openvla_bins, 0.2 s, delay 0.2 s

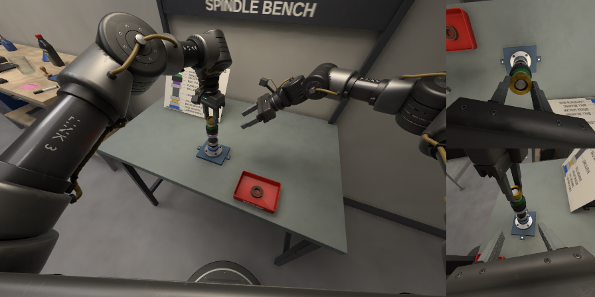R 87 -118 640, -76 36 54, 13 -73 67, 72. L -49 -123 660, 0 67 74, -76 -48 44, 42. Camera 624, 0 -67 -74

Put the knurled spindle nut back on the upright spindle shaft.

128 128 128 128 128 128 166 128 128 128 128 188 194 74
